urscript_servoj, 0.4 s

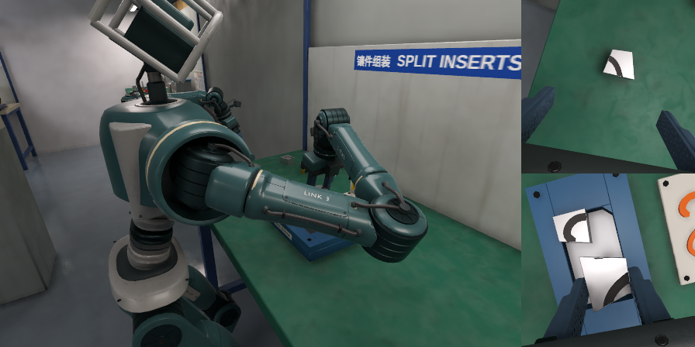R joints 70 40 -61 119 -95 94 -14, 396 -91 147, 6 29 -95, 100 -4 5, 44. L joints 76 101 -71 126 -96 75 32, 365 433 152, 35 3 -94, 9 -100 0, 109. Torso joints 392. Base. Camera -63 -682 514, 40 83 -39, 89 -45 -5
servoj([1.2162, 0.7026, -1.0610, 2.0821, -1.6590, 1.6340, -0.2476]) # right
rq_move(154) # right
servoj([1.3217, 1.7579, -1.2420, 2.1928, -1.6728, 1.3071, 0.5584]) # left
rq_move(3) # left
set_torso([0.392])
set_base([0.000, 0.000, 0.0000])

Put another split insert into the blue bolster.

servoj([1.2071, 0.6663, -1.0439, 2.1572, -1.6074, 1.6250, -0.1140]) # right
rq_move(177) # right
servoj([1.3214, 1.7591, -1.2426, 2.1934, -1.6731, 1.3056, 0.5581]) # left
set_base([0.000, 0.000, 0.0001])
